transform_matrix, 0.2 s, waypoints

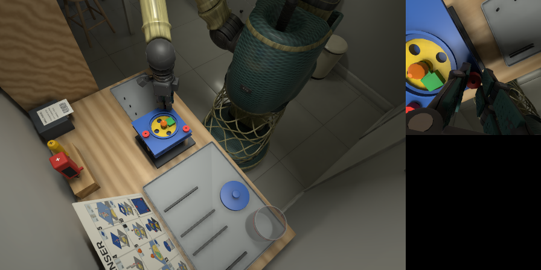R 549 -175 162, -1 1 -100, -87 -49 0, 20. Camera 916 192 879, -42 -22 -88, -60 80 9
matrix: 0.492 -0.870 -0.005 0.549 -0.870 -0.492 0.013 -0.175 -0.014 -0.002 -1.000 0.162; gripper: 0.020

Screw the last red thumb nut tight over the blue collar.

matrix: 0.035 -0.999 -0.010 0.549 -0.999 -0.035 -0.001 -0.173 0.001 0.010 -1.000 0.163; gripper: 0.015
